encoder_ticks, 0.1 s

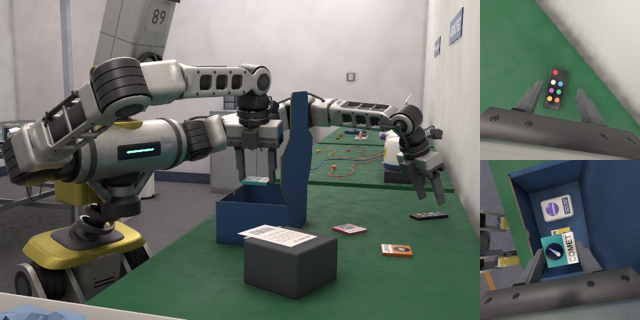R joints 118 -3 -91 83 -56 80 -30, 335 138 134, -9 19 -98, 91 42 0, 55. L joints 115 53 -124 58 -92 76 -116, 557 544 55, 20 35 -91, 87 -49 0, 60. Torso joints 230. Base. Camera 1034 -714 332, -65 74 -15, 75 66 0
3394,2017,1008,2988,1415,2961,1708,55,3358,2654,640,2707,1004,2909,727,60,230,0,0,2048

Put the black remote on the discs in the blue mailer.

3394,2017,1008,2988,1415,2961,1708,51,3341,2659,637,2714,996,2889,737,60,230,0,0,2048
